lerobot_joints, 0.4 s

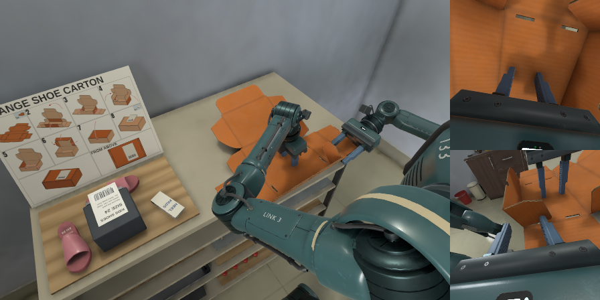R joints 7 37 -17 98 105 -76 99, 379 -131 35, -3 93 -36, 100 3 0, 56. L joints 56 15 -69 86 61 -87 152, 461 -6 17, 1 -20 -98, -100 0 -1, 39. Torso joints 362. Base. Camera 48 449 696, 60 -32 -73, -51 -86 -4
{"right_j1.pos": 6.7, "right_j2.pos": 36.9, "right_j3.pos": -17.1, "right_j4.pos": 98.4, "right_j5.pos": 104.7, "right_j6.pos": -75.5, "right_j7.pos": 99.2, "right_grip.pos": 51, "left_j1.pos": 55.9, "left_j2.pos": 15.3, "left_j3.pos": -68.5, "left_j4.pos": 86.0, "left_j5.pos": 61.4, "left_j6.pos": -86.8, "left_j7.pos": 152.1, "left_grip.pos": 36, "t1.pos": 362.0, "forward.pos": 0.0, "left.pos": 0.0, "turn_left.pos": 0.0}

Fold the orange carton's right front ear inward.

{"right_j1.pos": 8.0, "right_j2.pos": 30.9, "right_j3.pos": -20.4, "right_j4.pos": 97.5, "right_j5.pos": 103.1, "right_j6.pos": -72.2, "right_j7.pos": 99.6, "right_grip.pos": 33, "left_j1.pos": 55.2, "left_j2.pos": 15.3, "left_j3.pos": -69.1, "left_j4.pos": 85.6, "left_j5.pos": 61.0, "left_j6.pos": -86.0, "left_j7.pos": 151.9, "left_grip.pos": 36, "t1.pos": 361.4, "forward.pos": -0.1, "left.pos": 0.0, "turn_left.pos": 0.0}
